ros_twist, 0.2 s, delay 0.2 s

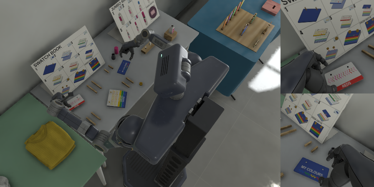R 559 -305 870, -12 33 -94, 94 34 0, 31, tips 15 15 124, 15 79 126, 6 44 74, -10 41 66, -22 39 60. L 607 192 873, -8 -34 -94, -97 23 0, 39, tips 15 -10 125, 15 -84 126, 6 -44 74, -10 -40 66, -21 -39 60. Base. Camera -141 498 2226, 28 -41 -87, -77 -63 5

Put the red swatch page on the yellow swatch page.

right_twist: {linear: {x: 0.000, y: 0.000, z: 0.000}, angular: {x: 0.00, y: 0.00, z: 0.00}}
right_gripper: {position: 0.031}
right_thumb: {thumb_x: 0.000, thumb_y: 0.000, thumb_z: 0.000}
right_index: {index_x: 0.000, index_y: 0.000, index_z: 0.000}
right_middle: {middle_x: 0.000, middle_y: 0.000, middle_z: 0.000}
right_ring: {ring_x: 0.000, ring_y: 0.000, ring_z: 0.000}
right_little: {little_x: 0.000, little_y: 0.000, little_z: 0.000}
left_twist: {linear: {x: -0.015, y: -0.074, z: -0.068}, angular: {x: 0.01, y: 0.01, z: 0.03}}
left_gripper: {position: 0.039}
left_thumb: {thumb_x: 0.000, thumb_y: 0.000, thumb_z: 0.000}
left_index: {index_x: 0.000, index_y: 0.000, index_z: 0.000}
left_middle: {middle_x: 0.000, middle_y: 0.000, middle_z: 0.000}
left_ring: {ring_x: 0.000, ring_y: 0.000, ring_z: 0.000}
left_little: {little_x: 0.000, little_y: 0.000, little_z: 0.000}
cmd_vel: {linear: {x: 0.000, y: 0.000}, angular: {z: 0.00}}
